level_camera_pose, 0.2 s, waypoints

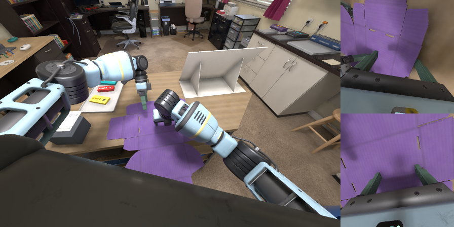R -20 486 338, -4 96 27, 99 0 15, 91. L -138 457 440, 8 89 -46, -14 46 88, 100. Base. Head 12 51. Camera 503, 0 77 63, 100 0 0
R495621335496596527599500515091 L465614360508589454486546588100 B500500500 E500500

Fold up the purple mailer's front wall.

R495625335495596527599501515091 L464611357510587452486549586092
